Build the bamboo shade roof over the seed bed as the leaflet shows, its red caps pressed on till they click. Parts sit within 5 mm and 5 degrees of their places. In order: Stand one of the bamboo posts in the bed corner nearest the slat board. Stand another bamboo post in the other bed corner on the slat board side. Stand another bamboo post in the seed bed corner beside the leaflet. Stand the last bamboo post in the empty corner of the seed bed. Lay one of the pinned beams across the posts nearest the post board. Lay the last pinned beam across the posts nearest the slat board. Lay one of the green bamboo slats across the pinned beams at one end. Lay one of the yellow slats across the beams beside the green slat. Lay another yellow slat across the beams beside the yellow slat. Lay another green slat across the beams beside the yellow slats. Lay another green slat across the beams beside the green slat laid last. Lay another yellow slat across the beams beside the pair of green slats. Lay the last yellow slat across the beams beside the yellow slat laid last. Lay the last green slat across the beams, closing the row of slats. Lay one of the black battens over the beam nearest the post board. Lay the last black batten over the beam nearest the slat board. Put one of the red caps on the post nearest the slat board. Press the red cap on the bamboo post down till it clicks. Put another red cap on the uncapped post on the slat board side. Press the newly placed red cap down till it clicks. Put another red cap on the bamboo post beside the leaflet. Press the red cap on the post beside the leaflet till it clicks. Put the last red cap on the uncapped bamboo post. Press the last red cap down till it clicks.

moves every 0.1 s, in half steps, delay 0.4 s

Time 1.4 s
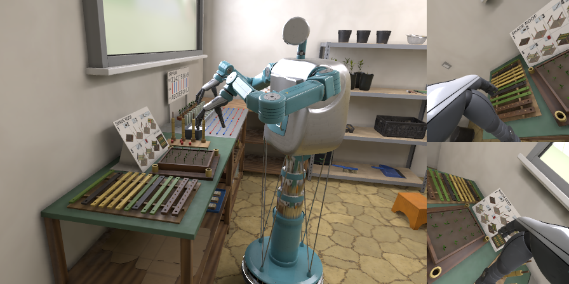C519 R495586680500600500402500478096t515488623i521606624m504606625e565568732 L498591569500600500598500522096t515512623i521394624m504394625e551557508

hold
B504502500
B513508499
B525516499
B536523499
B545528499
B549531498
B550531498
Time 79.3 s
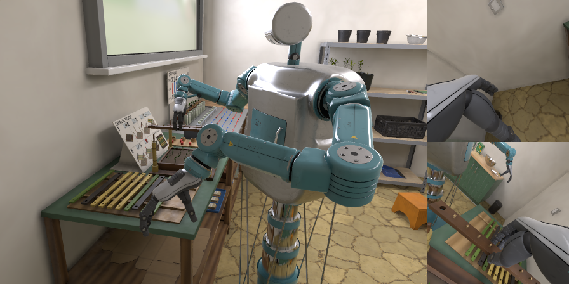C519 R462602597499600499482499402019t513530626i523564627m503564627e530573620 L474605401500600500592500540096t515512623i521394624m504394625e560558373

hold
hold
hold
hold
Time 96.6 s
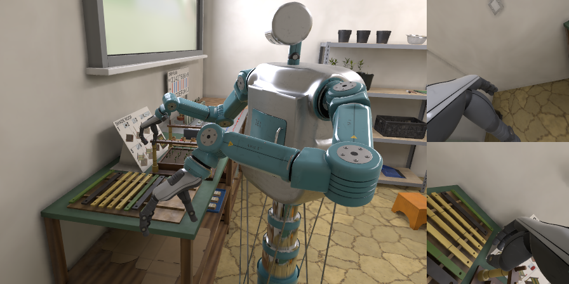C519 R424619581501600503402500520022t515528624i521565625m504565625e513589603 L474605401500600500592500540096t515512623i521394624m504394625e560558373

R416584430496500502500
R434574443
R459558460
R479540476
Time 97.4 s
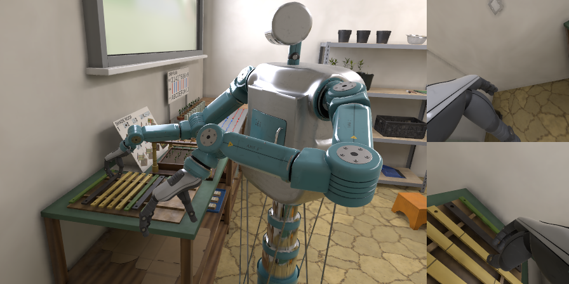C519 R391649556500600501402500521022t515528624i521565625m504565625e485591568 L474605401500600500592500540096t515512623i521394624m504394625e560558373

hold
hold
hold
hold
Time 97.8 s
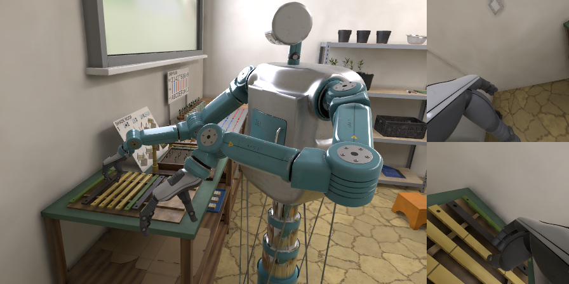C519 R390653555500600500402500521022t515528624i521565625m504565625e484590565 L474605401500600500592500540096t515512623i521394624m504394625e560558373

hold
R499520497t500502500i500499500m501499500
R499538497t501507498i499496499m501498499
R499538497t500502500i500499500m500499500
R498524499t500499500
R500514500
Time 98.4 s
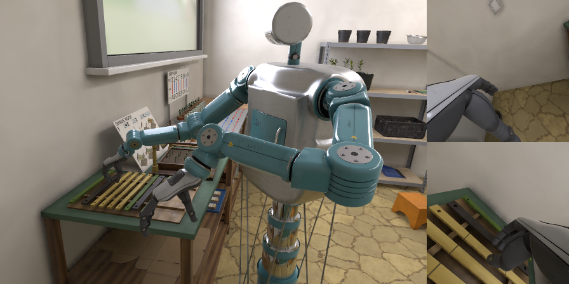C519 R390653554500600500402500521022t515528624i521565625m504565625e484590565 L474605401500600500592500540096t515512623i521394624m504394625e560558373

R500508500
hold
hold
hold
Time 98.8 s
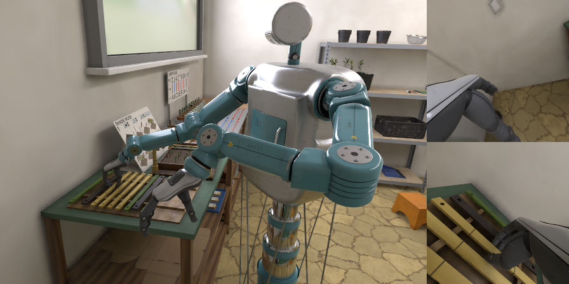C519 R390660554500600500402500521018t515531624i521564625m504564625e482589562 L474605401500600500592500540096t515512623i521394624m504394625e560558373

Rt500507500i500495500m500499500
Rm500494499
Rt501508500i500495500
R502504501499502497500t501509499i500494499
Rt500511498i500494499
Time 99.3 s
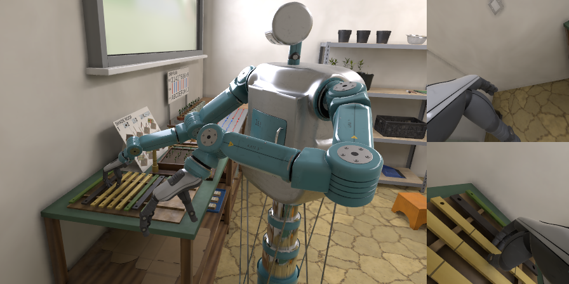C519 R390660554499600500402499521019t515530624i521564625m504563625e482589561 L474605401500600500592500540096t515512623i521394624m504394625e560558373

Ri500493499
hold
Ri500493498
hold
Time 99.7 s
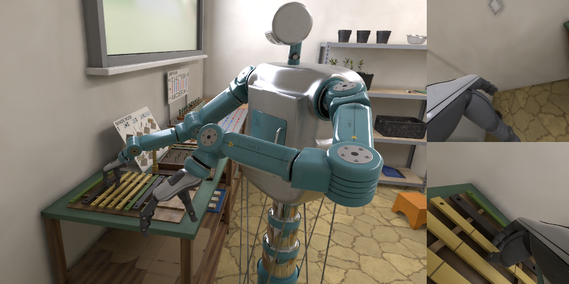C519 R390660554500600500402500521014t515532625i522561626m504561625e482589561 L474605401500600500592500540096t515512623i521394624m504394625e560558373

hold
R504478500
R507450504
R520418517
R538400529500498500500
R553390540
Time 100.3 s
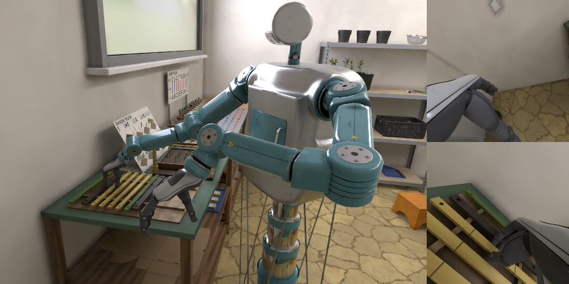C519 R390660554500600500402500522014t515533626i523561626m504562625e482589561 L474605401500600500592500540096t515512623i521394624m504394625e560558373

R560388549
R564388553e539484588
R563388555499498497500
R563388560
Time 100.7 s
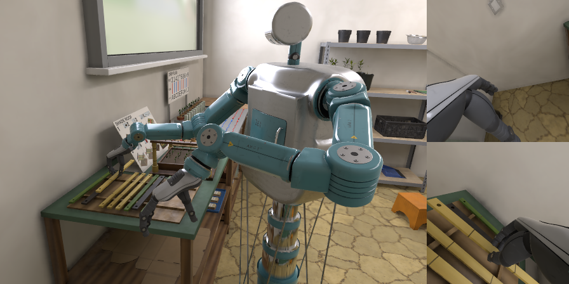C519 R395642558500600500402500521014t514532626i523560626m504562625e488592572 L474605401500600500592500540096t515512623i521394624m504394625e560558373

R561390563
R558394571500498500500
R554400578
R549422595501496498500
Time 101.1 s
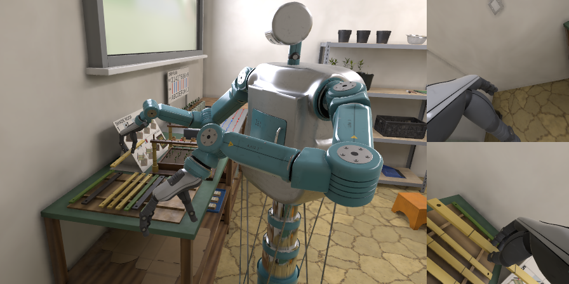C519 R408619569500600500402500520014t514532626i523560626m504562625e497590589 L474605401500600500592500540096t515512623i521394624m504394625e560558373

R547446611
R564478609499498497500
R587502597
R606518585500498500500
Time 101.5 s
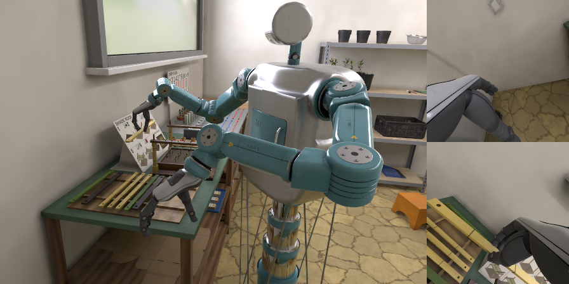C519 R419600582499600500402499519014t514532626i523560626m504562625e504583603 L474605401500600500592500540096t515512623i521394624m504394625e560558373

R615526576
R620530568
R621532563501500498500
R623532560
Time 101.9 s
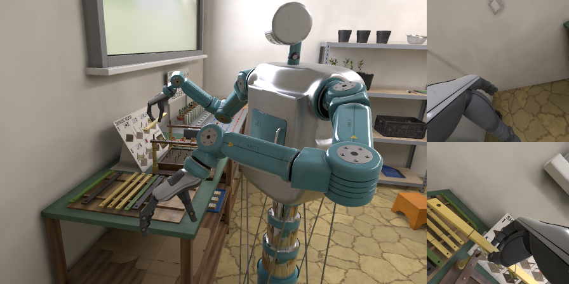C519 R432594603500600499401500517014t514532626i523560626m504562625e517584609 L474605401500600500592500540096t515512623i521394624m504394625e560558373

R625534556501498498500
R622536553
R613538548
R584536535499500497500
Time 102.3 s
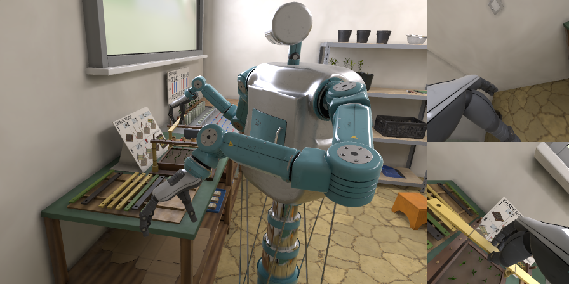C519 R456599618499600500401499516014t514532626i523560626m504562625e538592606 L474605401500600500592500540096t515512623i521394624m504394625e560558373

R550532522
R522524510
R508514502
R502508501
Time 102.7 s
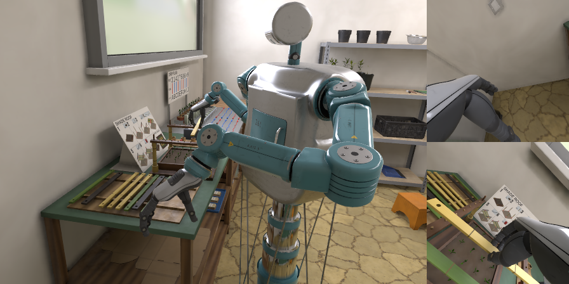C519 R484607630499600500401499515014t514532626i523560626m504562625e558596598 L474605401500600500592500540096t515512623i521394624m504394625e560558373

hold
R498502499
hold
hold
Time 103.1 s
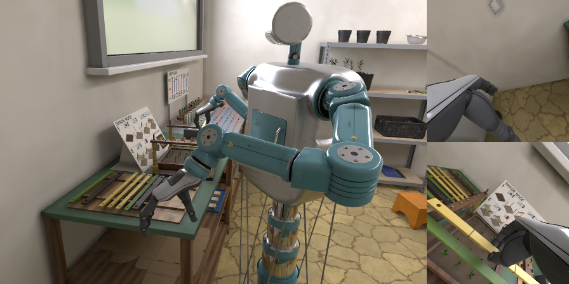C519 R488612632500600500401500515014t514532626i523560626m504562625e563596595 L474605401500600500592500540096t515512623i521394624m504394625e560558373

hold
hold
R499508502501504498500
R496516502499508497500e492510491
R497520501
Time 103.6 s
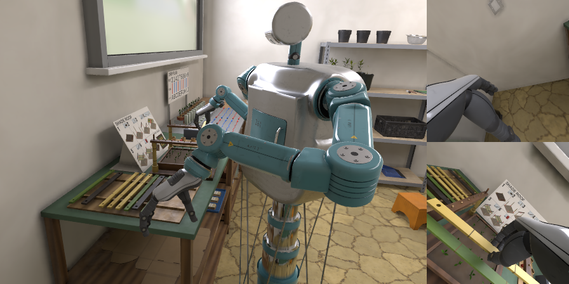C519 R488612632500600500401500515014t514532626i523560626m504562625e563597594 L474605401500600500592500540096t515512623i521394624m504394625e560558373

R500518500
R500514500
R500510500
R500506500
R500504500500502500500
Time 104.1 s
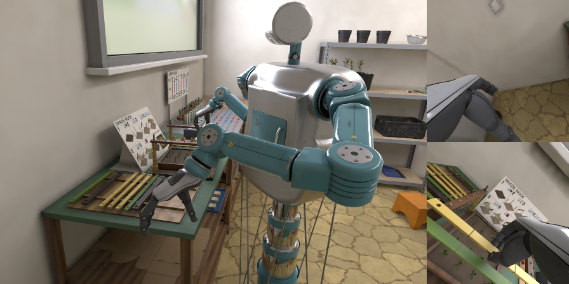C519 R488615633501600499402502518014t514532626i523560626m504562625e562598593 L474605401500600500592500540096t515512623i521394624m504394625e560558373

hold
R500500500500500500500
hold
hold
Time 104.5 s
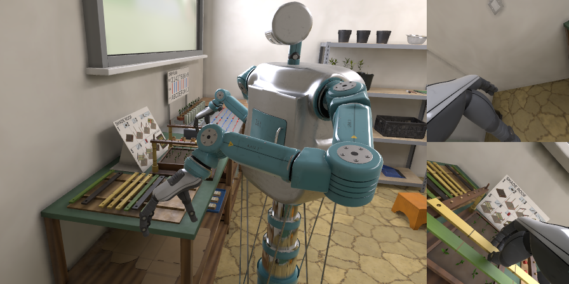C519 R488617633501600499402502518014t514532626i523560626m504562625e562599592 L474605401500600500592500540096t515512623i521394624m504394625e560558373

hold
Rt500505499i500497499m500498499
Rt501500500i500499500m500499500
Rt500499500i500501500m500501500
Rt500499500i500502500m500502500
Rt500498500i500503500m500503500
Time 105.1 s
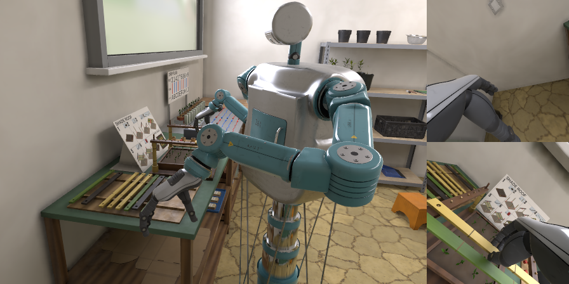C519 R488617633502600499402502519014t514532626i523560626m504562625e562599592 L474605401500600500592500540096t515512623i521394624m504394625e560558373

Rt500497500i500503500m500503500
Rt500494499i499504500m500504500
Rt500496498i499502499m500502499
Rt501498498m500499500
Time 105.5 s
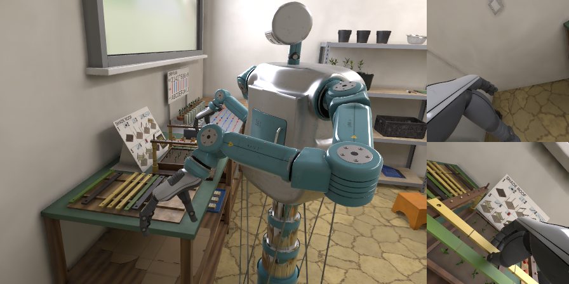C519 R488617633502600499402502519017t515530626i523562626m504563626e562599592 L474605401500600500592500540096t515512623i521394624m504394625e560558373

Rt501500499i499499499
R500498500t500502500
R497494501
R494474499
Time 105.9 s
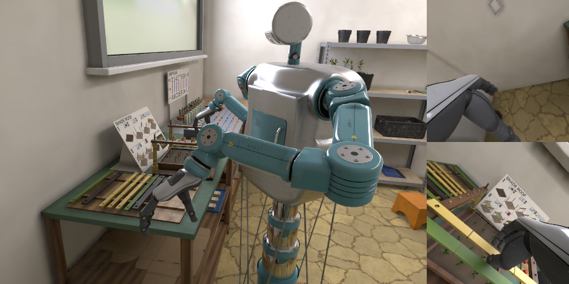C519 R488617633502600499402502519025t514526625i522566626m504567625e562599592 L474605401500600500592500540096t515512623i521394624m504394625e560558373

R491444495t500501500
R474426478
R443426451
R416438430
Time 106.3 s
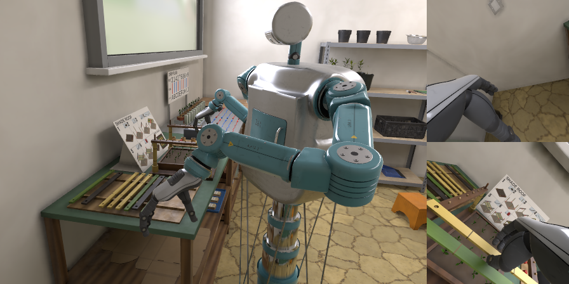C519 R488617633501600499402502519022t515528624i521565625m504565626e562598592 L474605401500600500592500540096t515512623i521394624m504394625e560558373

R400452421
R393464421
R388474426499502502500
R384486428
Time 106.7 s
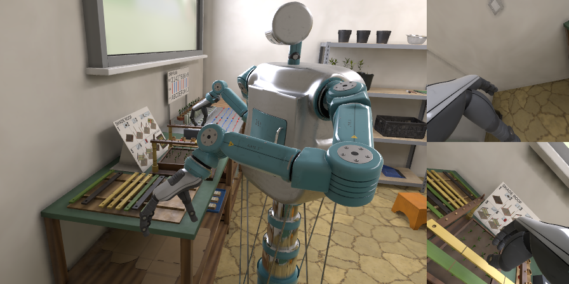C519 R484605629501600499402502519022t515528624i521565625m504565626e556595599 L474605401500600500592500540096t515512623i521394624m504394625e560558373

R381496431
R383512430501500503500
R390532427
R399554423
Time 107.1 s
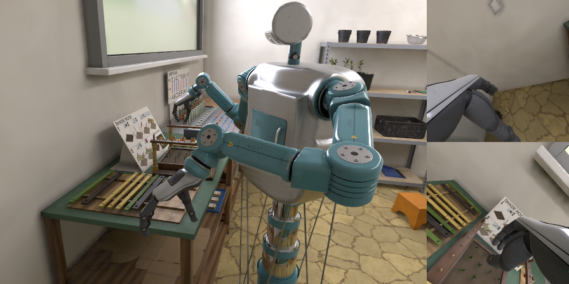C519 R460595612502600499402502519021t515528624i521565625m504565626e538591607 L474605401500600500592500540096t515512623i521394624m504394625e560558373

R409568422
R419580420498500503500
R426588420e449532440
R432596419
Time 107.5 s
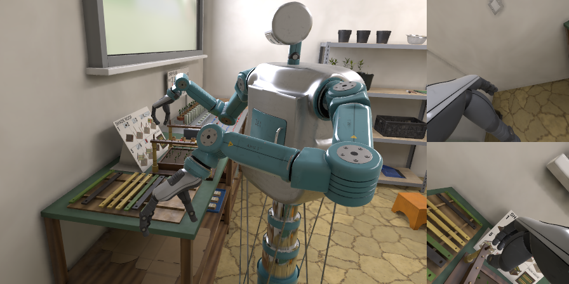C519 R436598597502600500402502520021t515528624i521565625m504565626e519586609 L474605401500600500592500540096t515512623i521394624m504394625e560558373

R437600417499500502500
R442604417
R445606419
R450606422
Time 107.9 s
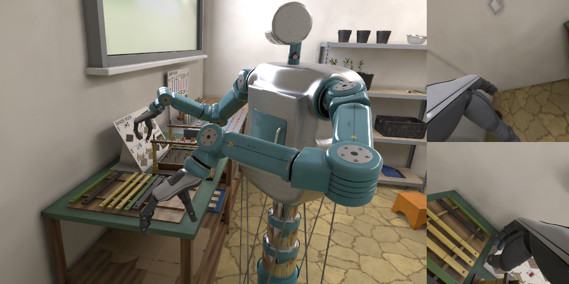C519 R419613581501600500402501521021t515528624i521565625m504565626e507588601 L474605401500600500592500540096t515512623i521394624m504394625e560558373

R457602426
R469584442
R483556465
R496534484
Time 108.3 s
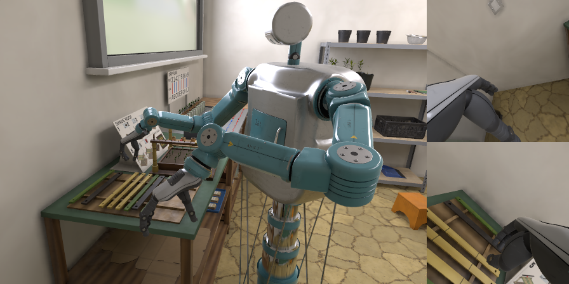C519 R406634564501600500402501521021t515528624i521565625m504565626e498594584 L474605401500600500592500540096t515512623i521394624m504394625e560558373

R500518493
R499508497
hold
R500502500
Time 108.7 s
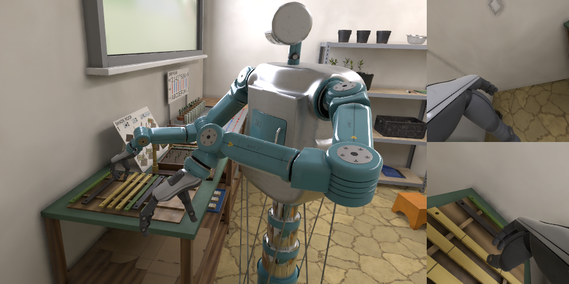C519 R399649554501600500402501521021t515528624i521565625m504565626e492596571 L474605401500600500592500540096t515512623i521394624m504394625e560558373

hold
hold
hold
R500522500t500502500i500499500m501499500
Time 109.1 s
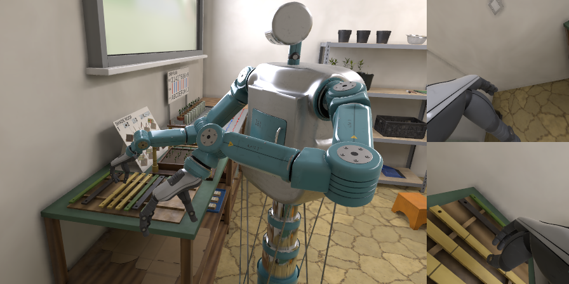C519 R399652552500600500402500521021t515528624i521565625m504565626e492596570 L474605401500600500592500540096t515512623i521394624m504394625e560558373

R497540501502500501500t501506499i500497499m501497499
R497540501t500501500i500499500m500499500
R500526500i500501500m500501500
R500514500t500497501
R500508500m500501500
Rt500499500
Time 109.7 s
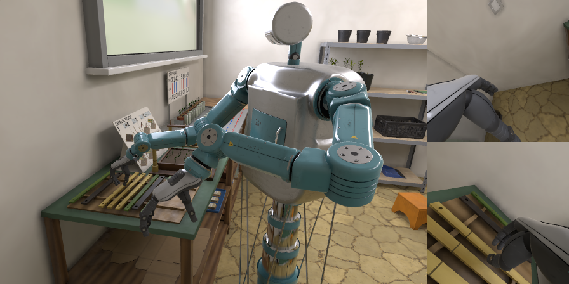C519 R399655552500600500402500521020t515529624i521564625m504564626e492597568 L474605401500600500592500540096t515512623i521394624m504394625e560558373

R500502500
hold
hold
hold
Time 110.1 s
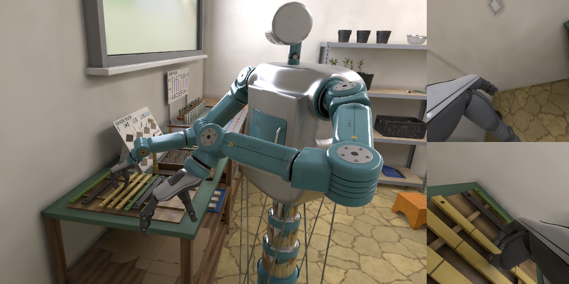C519 R399660552500600500402500521020t515530624i521564625m504564625e491597567 L474605401500600500592500540096t515512623i521394624m504394625e560558373

Rt500508500i501495500m500493499
hold
Rt500508500i500495500m500493499
Rt500510499i499495500m500492498
Rt500513498m500492497
Ri499495499
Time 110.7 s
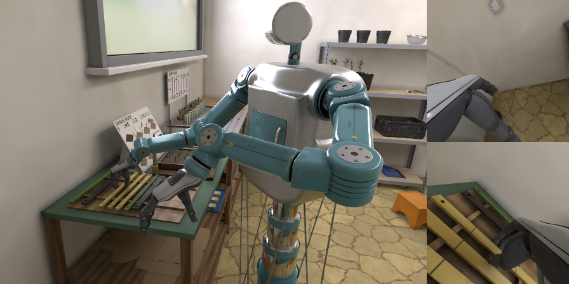C519 R399661552500600500402500521018t515530624i521564625m504563625e491597567 L474605401500600500592500540096t515512623i521394624m504394625e560558373

Ri500493499
hold
hold
hold
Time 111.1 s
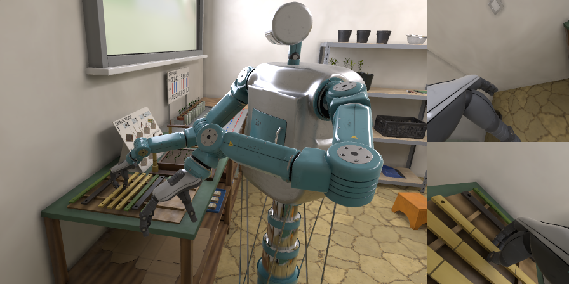C519 R399661552500600500402500521014t515532626i522561626m504561626e491597567 L474605401500600500592500540096t515512623i521394624m504394625e560558373

R501476503
R502446508
R510418531
R522404554
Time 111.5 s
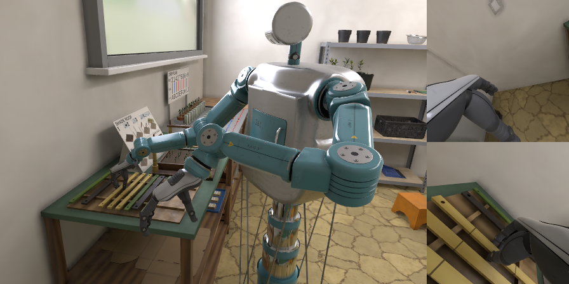C519 R399660552500600500402500521013t515532626i522561627m503561626e491597567 L474605401500600500592500540096t515512623i521394624m504394625e560558373

R528396574500498500500
R534396585
R539400588498498499500
R544402588498496499500e532460588
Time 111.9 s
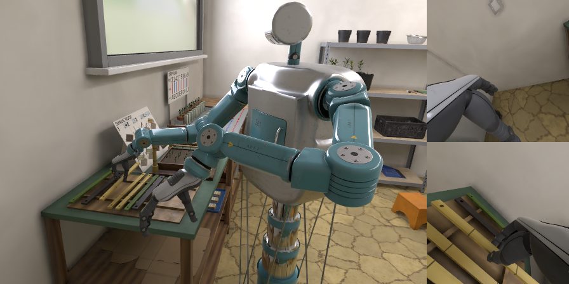C519 R400651555500600500402500521013t515532626i522560627m503560626e493597572 L474605401500600500592500540096t515512623i521394624m504394625e560558373

R549404591
R553408591501498498500
R562416592
R572424591501498498500
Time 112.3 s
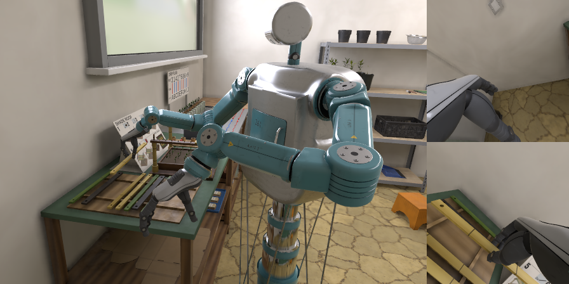C519 R407627574499600500402499519013t515532626i522560627m503560626e499593589 L474605401500600500592500540096t515512623i521394624m504394625e560558373

R588442588
R600464583
R612488577
R620504572
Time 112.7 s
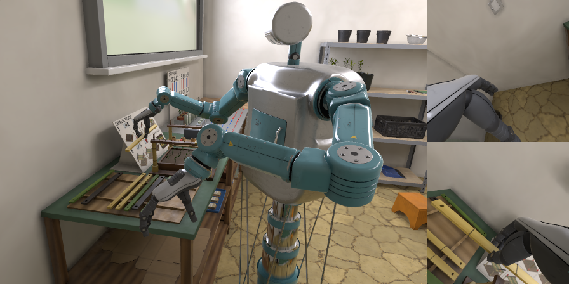C519 R419609593499600500402499518013t515532626i522560627m503560626e509584605 L474605401500600500592500540096t515512623i521394624m504394625e560558373

R623512571
R622516573
R621518575501498498500
R616522575
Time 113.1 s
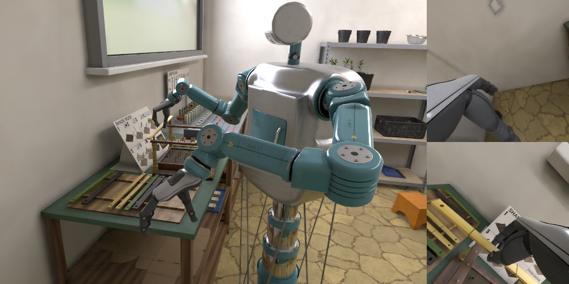C519 R437602607499600500401499517013t515532626i522560627m503560626e526585611 L474605401500600500592500540096t515512623i521394624m504394625e560558373

R602526567501498498500
R584530554498498499500
R552526535
R523520516501500498500
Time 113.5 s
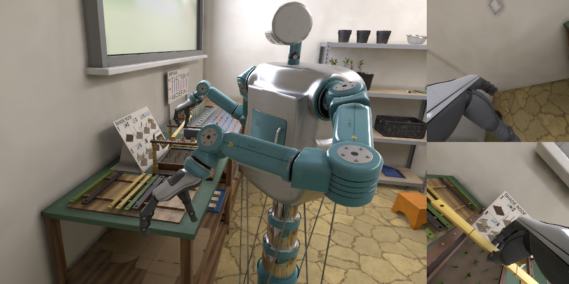C519 R462605622499600500401499516013t515532626i522560627m503560626e548590607 L474605401500600500592500540096t515512623i521394624m504394625e560558373

R507512504
R502508501
hold
hold
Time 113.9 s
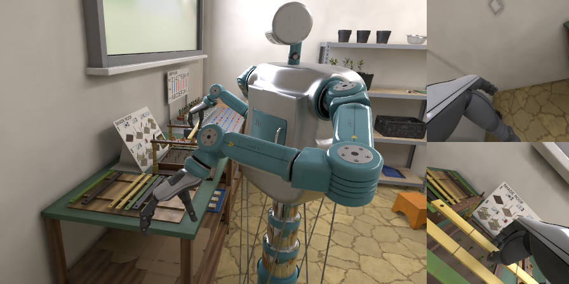C519 R480611634499600500401499515013t515532626i522560627m503560626e561591602 L474605401500600500592500540096t515512623i521394624m504394625e560558373

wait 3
R498508503491498499500
R497516505485496498500
R498518503488496497500
R499518502494498499500
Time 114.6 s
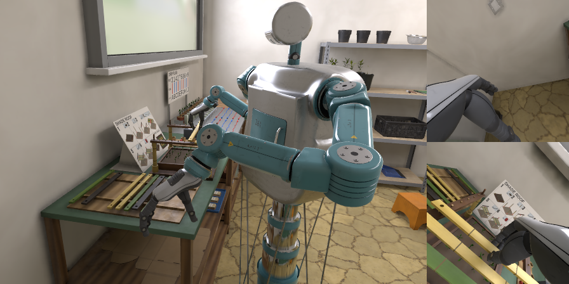C519 R480612634500600500401500515013t515532626i522560627m503560626e562591601 L474605401500600500592500540096t515512623i521394624m504394625e560558373

R500514500
R500512500
R500508500
hold
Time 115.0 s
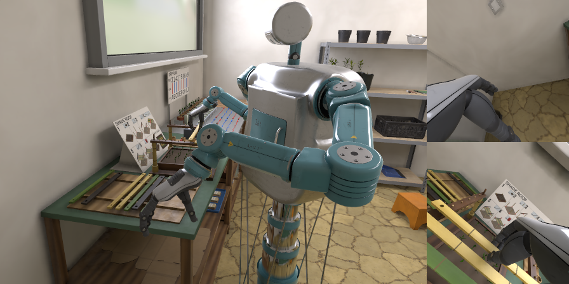C519 R480614634501600494401502513013t515532626i522560627m503560626e560591602 L474605401500600500592500540096t515512623i521394624m504394625e560558373

R500502500
hold
hold
hold
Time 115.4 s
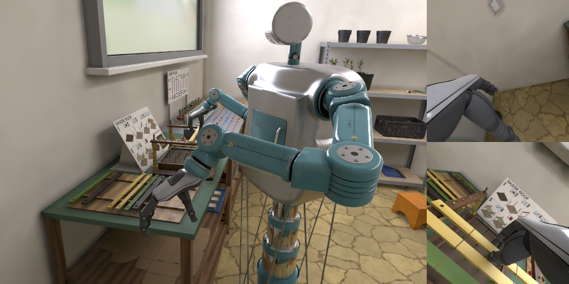C519 R480617634501600492401502512013t515532626i522560627m503560626e560592602 L474605401500600500592500540096t515512623i521394624m504394625e560558373

hold
Rt500507498i500497499m500496498
Rt500499500i500499500m500499500
Ri500501500m500501500
Rt500499500i500502500m500502500
Rt500499500i500503500m500503500
Rt500498500i500503500m500503500
Rt500493498i499506499m500507500
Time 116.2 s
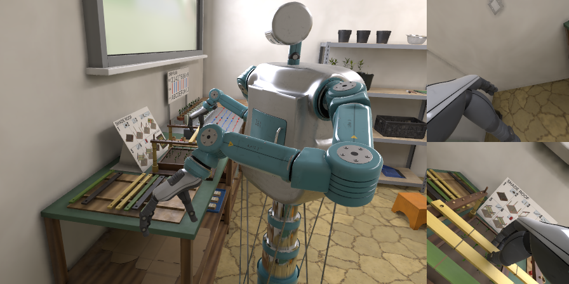C519 R480618634501600492401502512015t515530626i522561627m503560626e560592602 L474605401500600500592500540096t515512623i521394624m504394625e560558373

Rt500495498i499503499m501505500
Rt500497498i499501499m501501500
Rt501500498i500499499m501498499
R498498499t501501498
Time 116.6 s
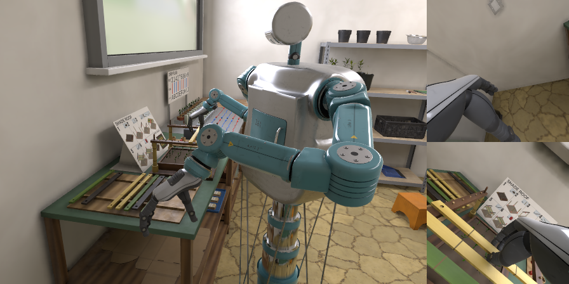C519 R480618634501600492401502512019t515529626i522563627m503563626e560592602 L474605401500600500592500540096t515512623i521394624m504394625e560558373

R497494501t501501499i500499500m500498500
R495474497t500502500
R492444493t500502501
R476430470
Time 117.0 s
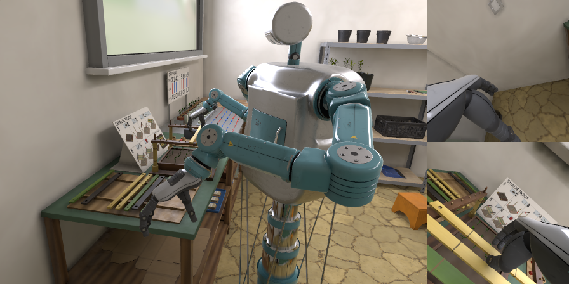C519 R480618634501600492401502512025t515526624i521566625m504566625e560592602 L474605401500600500592500540096t515512623i521394624m504394625e560558373

R451438437503502499500
R430456406503504499500e451504513
R422470392504506500500
R423484386506508501500
